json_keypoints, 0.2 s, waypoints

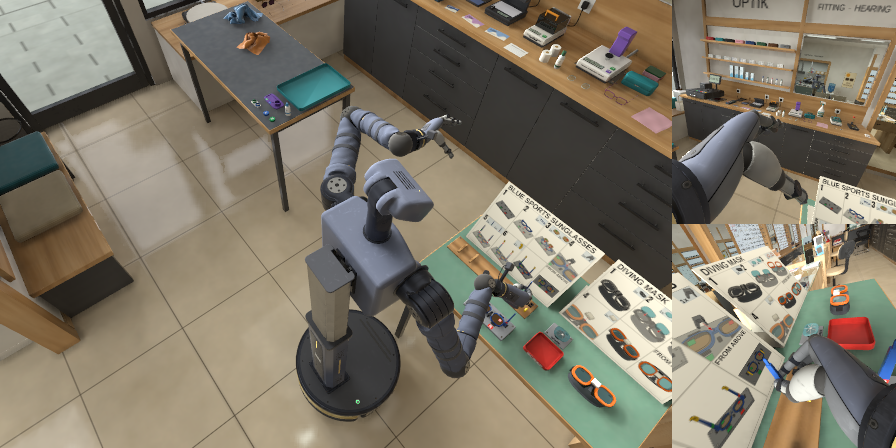R 585 -308 932, 81 8 -58, 10 -100 0, 0, tips 15 37 125, 16 53 126, 6 44 69, -10 40 61, -21 40 55. L 478 150 1403, 69 -44 -57, -70 -62 -36, 96, tips 15 12 123, 21 -106 124, 4 -106 125, -13 -107 122, -28 -104 102. Base. Camera -400 -448 2372, 32 46 -83, 83 -56 1
{"right": {"points": [487.2, -317.2, 1001.4, 583.9, -298.0, 932.2, 585.8, -318.0, 932.3], "thumb": [14.6, 37.4, 124.5], "index": [16.4, 52.7, 125.7], "middle": [6.5, 43.9, 68.5], "ring": [-9.6, 40.3, 60.7], "little": [-20.5, 39.9, 54.6]}, "left": {"points": [395.7, 203.3, 1471.9, 437.6, 114.1, 1382.1, 518.8, 185.7, 1423.8], "thumb": [15.0, 12.0, 123.1], "index": [21.1, -105.6, 124.2], "middle": [4.0, -106.2, 125.3], "ring": [-12.6, -106.9, 121.5], "little": [-28.2, -104.4, 102.2]}, "base": [0.0, 0.0, 0.000]}

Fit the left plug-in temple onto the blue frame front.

{"right": {"points": [433.0, -289.5, 1018.4, 530.1, -269.5, 949.9, 532.2, -290.7, 950.0], "thumb": [15.9, 50.2, 120.5], "index": [18.2, 41.0, 121.2], "middle": [6.5, 43.9, 66.0], "ring": [-9.6, 40.9, 58.1], "little": [-20.6, 39.9, 52.4]}, "left": {"points": [395.4, 203.4, 1471.9, 437.4, 114.2, 1382.2, 518.5, 185.9, 1423.9]}}
